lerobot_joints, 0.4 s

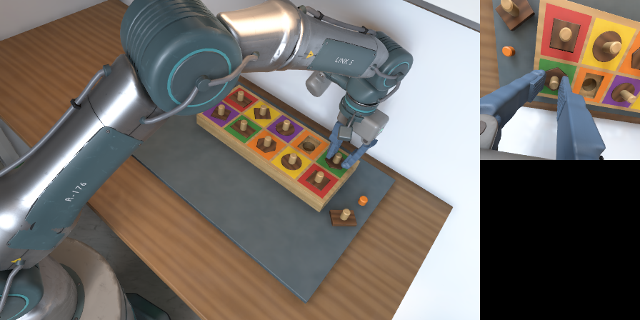R joints 32 42 71 1 67 -16, 592 -351 69, 0 2 -100, 29 96 2, 26. Torso joints 27. Base. Camera 17 -361 659, 58 24 -78, 48 -88 9
{"j1.pos": 32.4, "j2.pos": 41.8, "j3.pos": 71.1, "j4.pos": 1.2, "j5.pos": 67.4, "j6.pos": -16.1, "grip.pos": 29, "t1.pos": 27.0, "forward.pos": 0.0, "left.pos": 0.0, "turn_left.pos": 0.0}

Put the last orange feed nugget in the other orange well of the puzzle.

{"j1.pos": 38.4, "j2.pos": 42.8, "j3.pos": 63.7, "j4.pos": 6.6, "j5.pos": 76.1, "j6.pos": -25.3, "grip.pos": 29, "t1.pos": 27.1, "forward.pos": 0.1, "left.pos": 0.0, "turn_left.pos": 0.0}
